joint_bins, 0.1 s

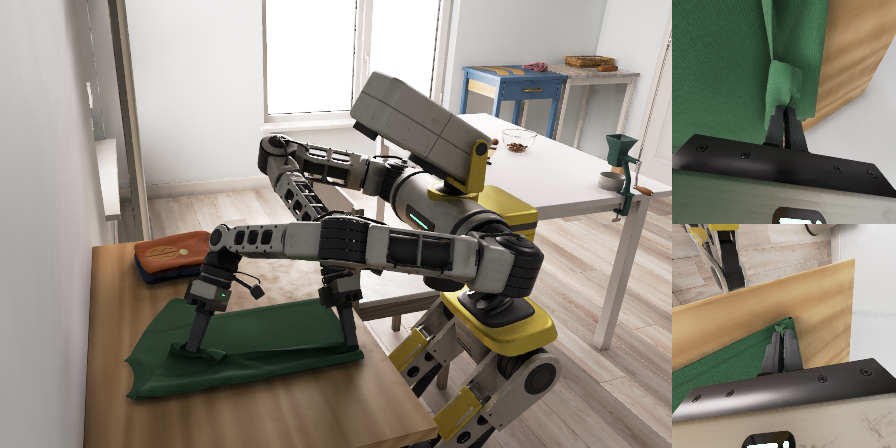R joints 103 26 -115 132 -110 33 -65, 274 54 30, 0 61 -79, 0 79 61, 4. L joints 102 -12 -120 56 -96 81 -142, 577 -6 44, 43 39 -81, 38 74 56, 5. Torso joints 226. Base. Camera 659 933 710, -33 -85 -41, -94 35 3

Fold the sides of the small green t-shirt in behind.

132 122 130 125 137 132 127 0 131 133 131 129 133 133 129 16 128 128 128 128
